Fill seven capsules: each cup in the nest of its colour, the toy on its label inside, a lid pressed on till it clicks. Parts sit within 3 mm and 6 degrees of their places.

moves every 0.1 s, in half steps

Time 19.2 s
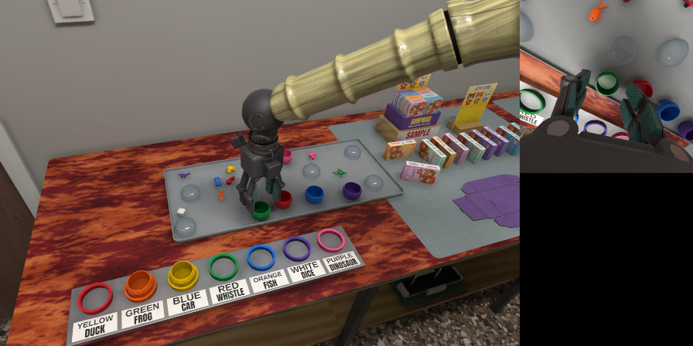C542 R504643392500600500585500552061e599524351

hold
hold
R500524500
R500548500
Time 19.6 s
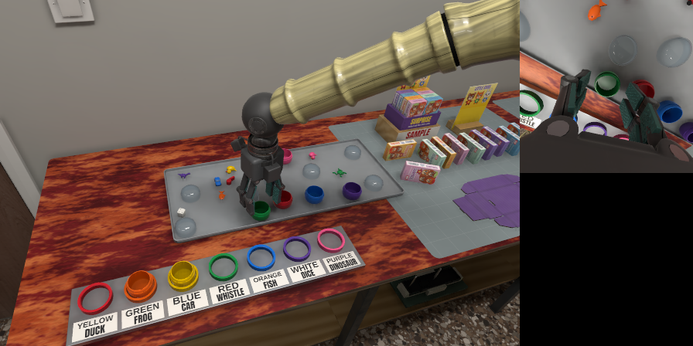C542 R504646392500600500585500552061e598524351

R500548500
R502530500e496518509
R500512498500500500500
hold
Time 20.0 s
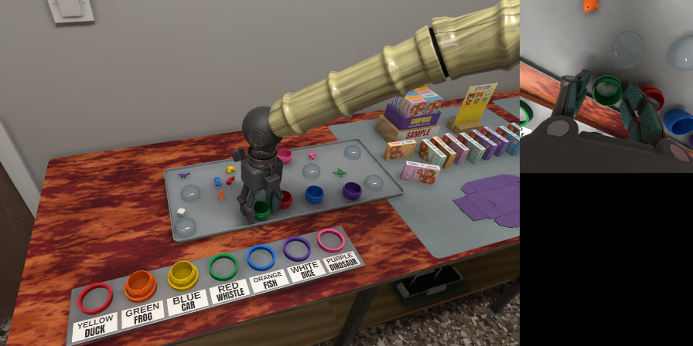C542 R504652392500600500585500552061e596528353

hold
R500500500500500500484
hold
hold
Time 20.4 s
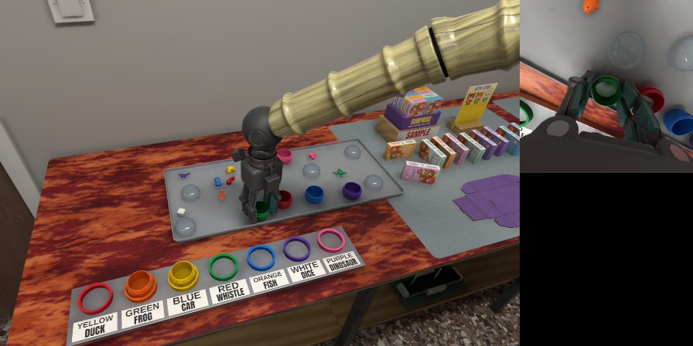C542 R504652392500600500585500552048e596528353

R500498500500500500495
hold
hold
hold
R497468495
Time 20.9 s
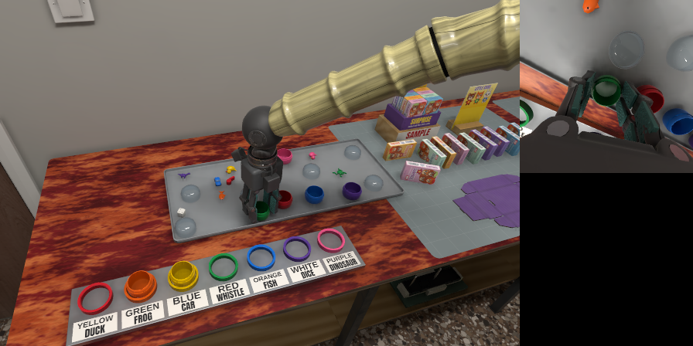C542 R504652392500600500585500552047e596528353

R493438488
R482434463500502500500e502460476
R468452435500504498500e488460474
R460474418500504498500e471462475
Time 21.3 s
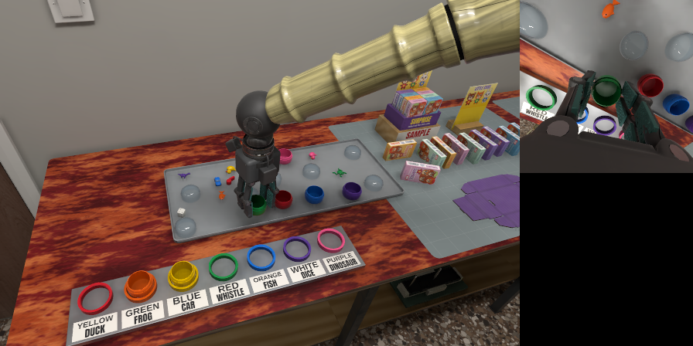C542 R500640384500600500586500551047e596520348

R457488412500504500500e463468475
R458496410498504500500e460472476
R457500412498504500500e456476477
R458506416500504502500e454480479
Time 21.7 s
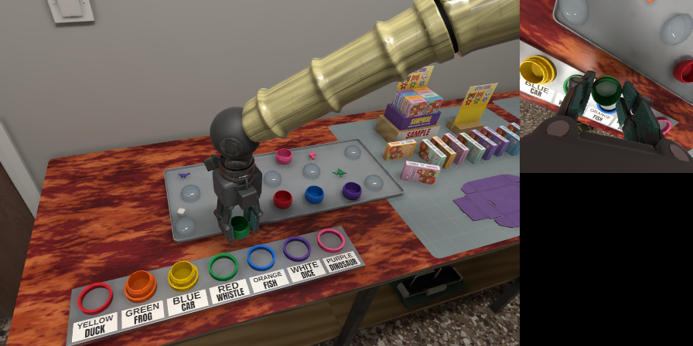C542 R491638365501600500588499548047e587513343

R461512421500504502500e453484481
R474518444e462494489
R485522468498502500500e474502496
R495514486e487506501
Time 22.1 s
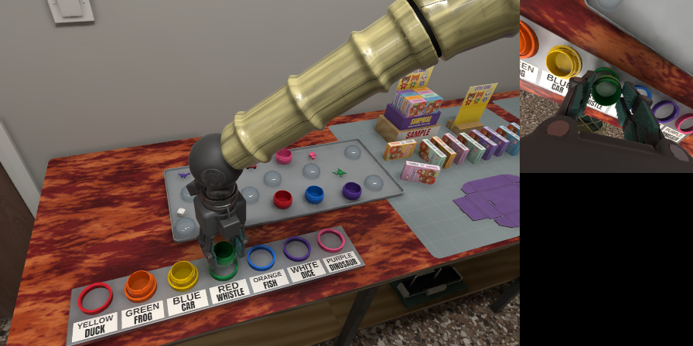C542 R484642352500600500589500546047e578511340

R499504498
hold
hold
R500518500
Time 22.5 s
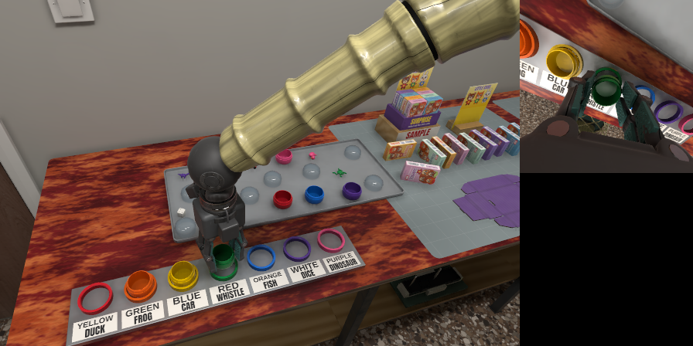C542 R484643352500600500589500546047e577511340

R500534500
R498534500
R500522500500500500514
hold
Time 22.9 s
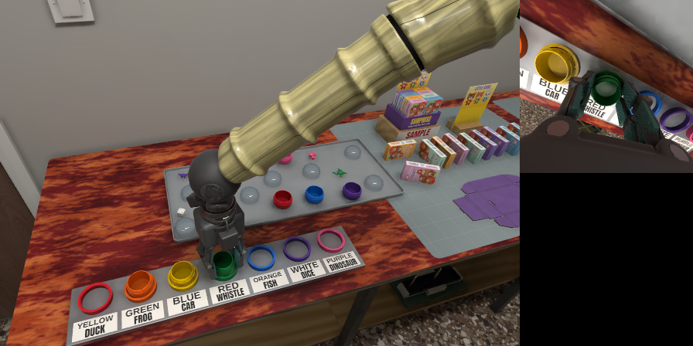C542 R484649352500600500589500546049e574514341

R500502498
hold
hold
R500498500
hold
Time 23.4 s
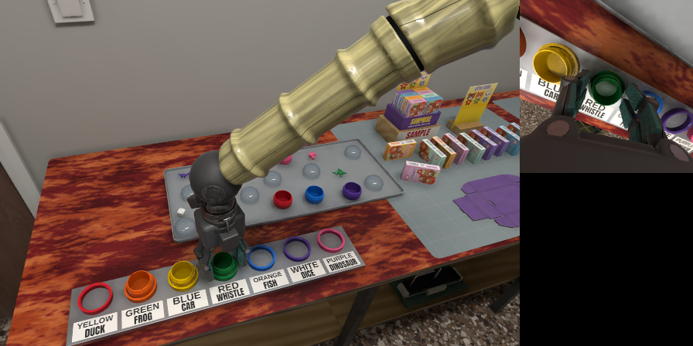C542 R484649352500600500589500546061e574514341

hold
hold
R505474514e522494501
R513450532500502500500e543490502
R524456561500504500500e549500510
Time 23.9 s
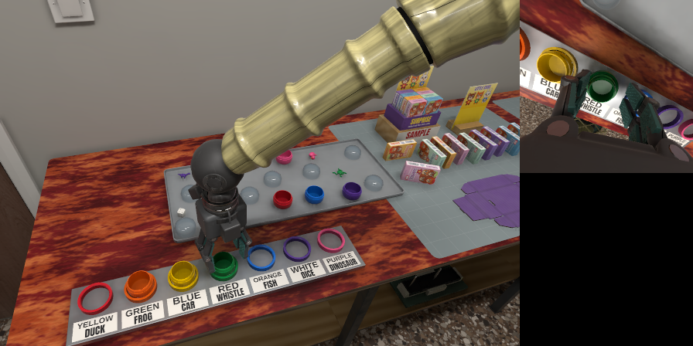C542 R485644355500600500589500546061e579512341

R533482586500504500500e549516520
R536498597500504500500e545526525
R538500600500504500500e541528526
R538498598502504500500e536526523
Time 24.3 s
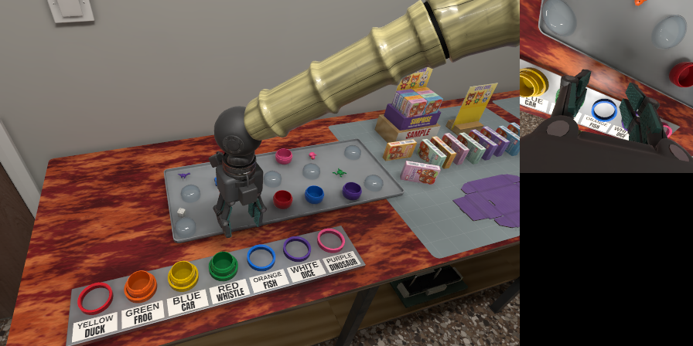C542 R494641375500600499590501543061e589517346

R538500598502504499500e532528522
R538500598500504498500
R538500598500504500500
R538500598502504500500
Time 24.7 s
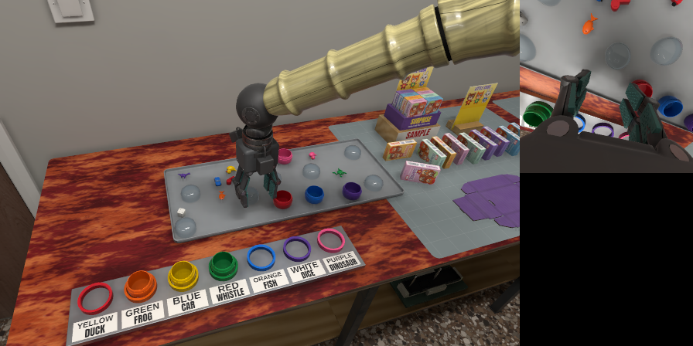C542 R503641397500600499592500540061e596524351

R538500598502504500500e518534521
R536500597502504500500e517538523
R536500599502504500500e511538521
R536500597502504499500e504536519
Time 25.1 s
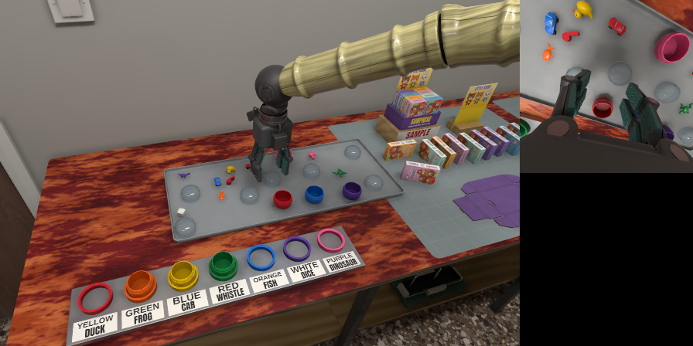C542 R511641419500600499593501537061e600532356

R536500597502506499500e499540520
R536500597
R535504593500504500500
R528506572
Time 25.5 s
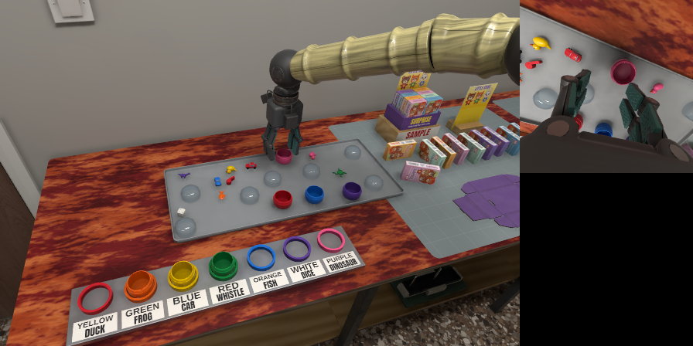C542 R520642440500600499594500534061e599542360

R517508549502502499500
R508504525
hold
R500498498502500500500
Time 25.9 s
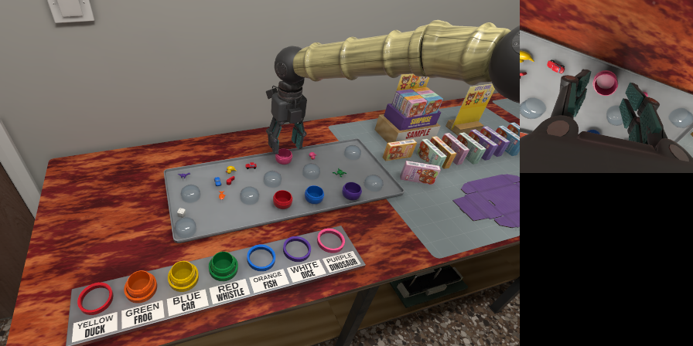C542 R523643447500600500594500533061e597546362

hold
R498502500
R499524498
R499544496e500524510
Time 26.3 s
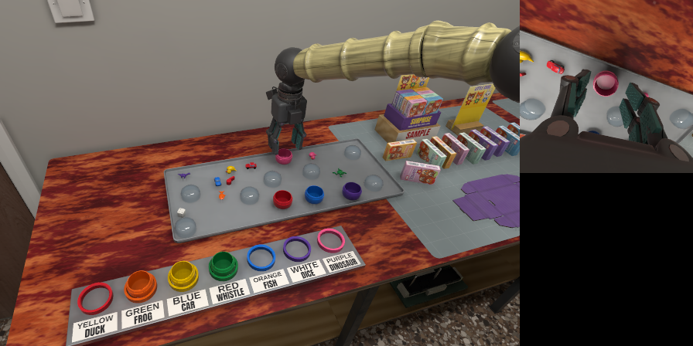C542 R523645447500600500594500533061e597546362

R499544498
R500530500
R500512498
R499502498
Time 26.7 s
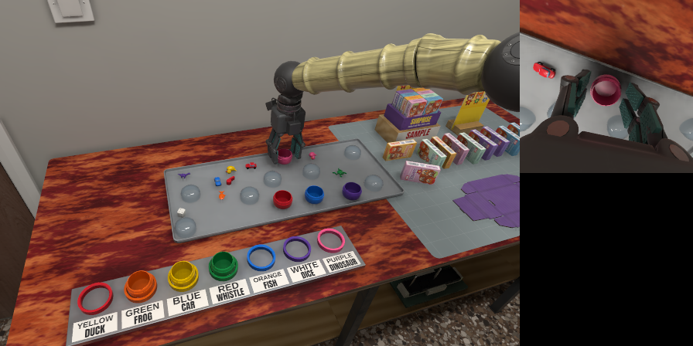C542 R523652446500600500594500533061e597550363

hold
R500500500500500500484
hold
hold
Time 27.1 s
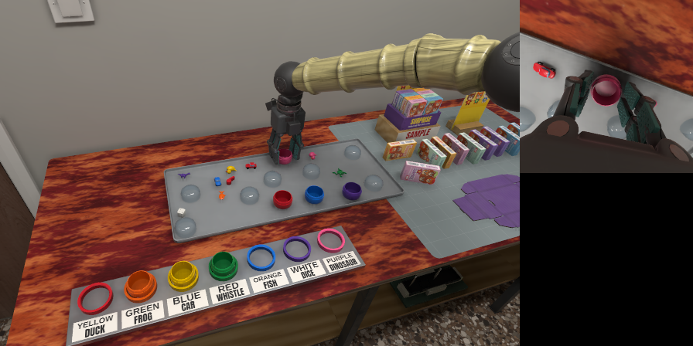C542 R523652446500600500594500533048e597550363

hold
R498500500500500500496
hold
hold
hold
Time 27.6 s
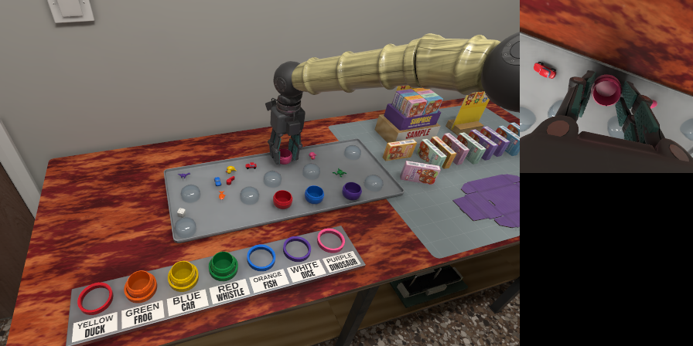C542 R523652446500600500594500533046e597550363

R501468496
R503438486
R513430456e538444478
R522450427e556438472
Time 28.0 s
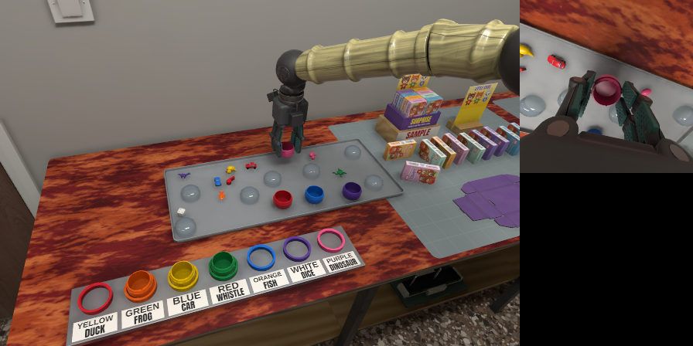C542 R524642442500600501594500533046e601542360

R527472412e561440469
R529488404e559448469
R530496402e555454470
R530498400e551456469
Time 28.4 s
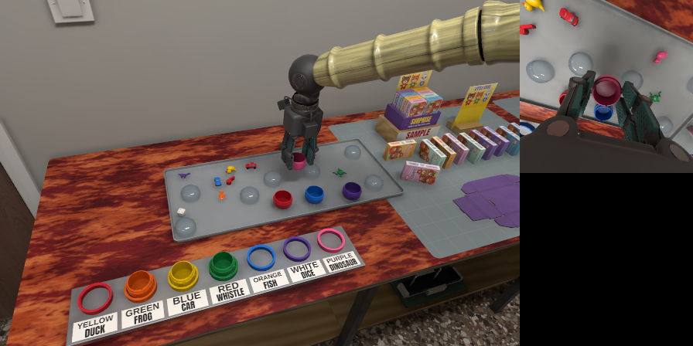C542 R530638422500600501594500533046e614530353

R530500400e547458468
R530500402e545462468
R528500402e543464467
R530500402e541466467
